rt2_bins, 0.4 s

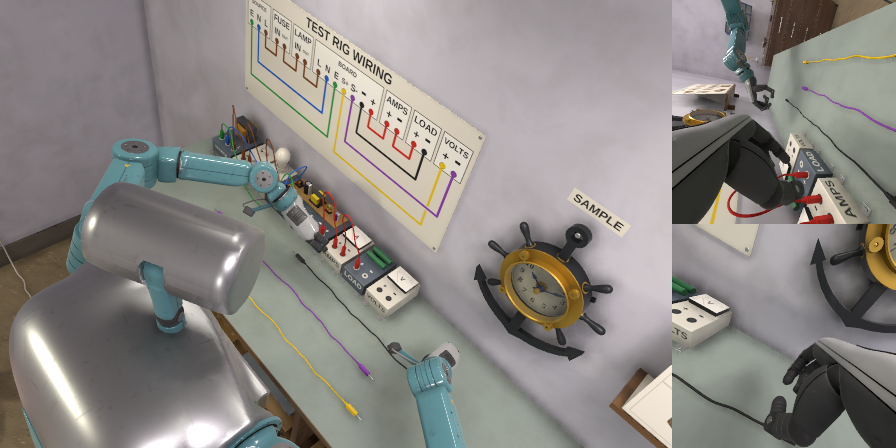R 557 -196 81, 11 24 -97, 99 -8 9, 10, tips 17 29 106, 18 65 108, 6 43 74. L 551 194 134, 53 -16 -83, 12 99 -12, 16, tips 15 -25 124, 15 -69 125, 7 -44 74. Base. Camera -79 -393 1136, 52 44 -73, 75 -65 13

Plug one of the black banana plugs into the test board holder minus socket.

0 128 87 108 87 135 141 228 128 128 128 128 128 128 128 128 128 79 104 128 148 123 151 212 128 128 128 128 128 128 128 128 128 128 128 128
